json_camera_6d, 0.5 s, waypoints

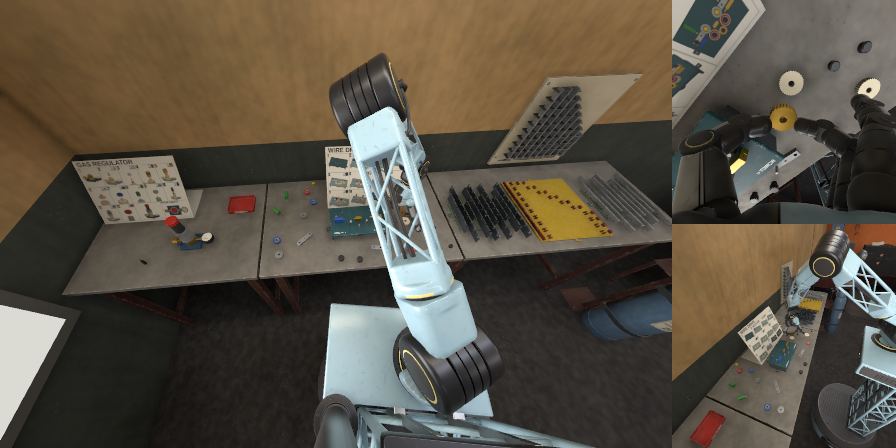R 303 -50 1041, 7 61 79, 72 52 -46, 27, tips 0 -27 158, 30 95 176, 0 23 161, -30 103 174. Base. Camera 1771, 0 -56 -83
{"arm": {"position": [0.303, -0.050, 1.041], "rotation": [0.687, -0.604, 0.403, 0.723, 0.517, -0.458], "gripper": 0.027, "thumb": [0.000, -0.027, 0.158], "index": [0.030, 0.095, 0.176], "middle": [0.000, 0.023, 0.161], "ring": [-0.030, 0.103, 0.174]}, "base": [0.000, 0.000, 0.000]}

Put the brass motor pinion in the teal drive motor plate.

{"arm": {"position": [0.180, -0.038, 0.993], "rotation": [0.231, -0.805, 0.546, 0.969, 0.142, -0.200], "gripper": 0.012, "thumb": [0.000, -0.019, 0.155], "index": [0.030, 0.095, 0.176], "middle": [0.000, 0.010, 0.154], "ring": [-0.030, 0.108, 0.169]}, "base": [0.000, 0.000, 0.001]}
